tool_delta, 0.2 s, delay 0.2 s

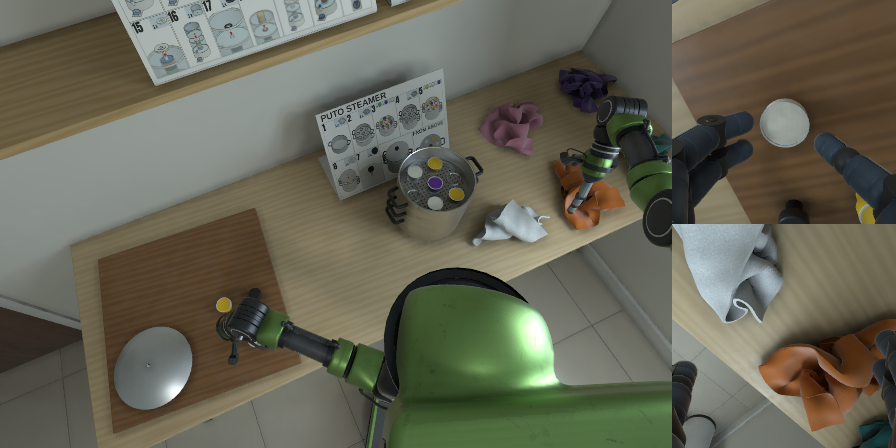R 613 950 563, 1 100 7, 21 -7 97, 126, tips 0 -75 146, 12 74 147, -12 74 147. L -276 1061 178, 8 100 -1, -99 8 8, 44, tips 0 31 145, 12 -30 146, -12 -30 147. Base. Camera 1131, -4 90 43, 100 5 0

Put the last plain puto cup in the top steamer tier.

R500500500 L500501524500500500499t500499500i500500500m500500500 B500500500
